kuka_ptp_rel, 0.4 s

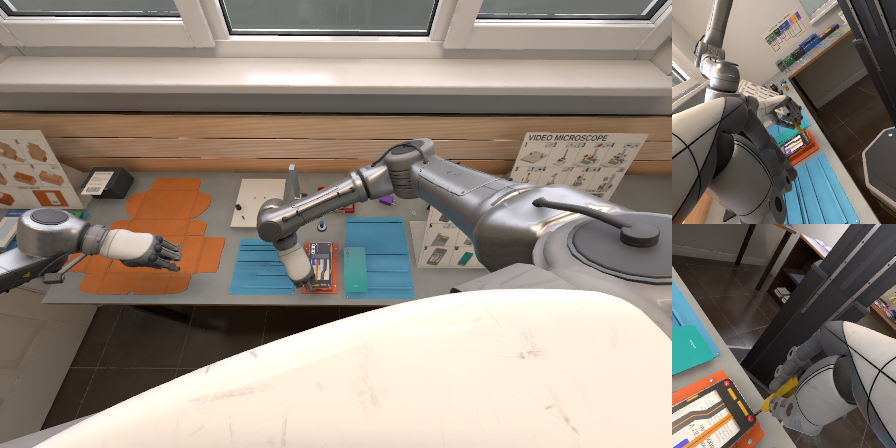R joints 56 20 -88 96 95 -84 -102, 364 -10 112, -4 -2 -100, -99 -14 4, 4, tips 17 42 133, 26 62 135, 7 62 134, -11 36 73. L joints 42 73 -79 87 -35 63 60, 452 302 240, -9 -29 -95, 30 91 -30, 0, tips 23 -48 87, 19 -50 134, 6 -47 80, -11 -44 71. Torso joints 919. Base. Head -18 60. Camera 119 -18 838, 47 -16 -87, -31 -95 0

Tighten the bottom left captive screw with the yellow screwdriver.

R: PTP_REL {A1 -3.77, A2 4.74, A3 3.40, A4 3.63, A5 -2.15, A6 7.96, A7 12.96}
R: GRIP(0.0)
L: PTP_REL {A1 -0.04, A2 -0.06, A3 0.01, A4 -0.26, A5 0.09, A6 0.19, A7 -0.18}
